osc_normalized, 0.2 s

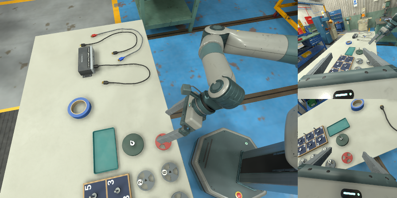R 558 157 146, 49 31 -81, 10 -95 -31, 128. L 410 552 303, 84 -47 -28, -50 -87 -3, 128. Camera 530 339 710, 21 -41 -89, -91 -41 -3

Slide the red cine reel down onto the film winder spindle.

[-0.019, 0.070, -0.204, -0.209, -0.010, 0.233, -1.00, 0.000, 0.000, 0.000, 0.000, 0.000, 0.000, -1.00]
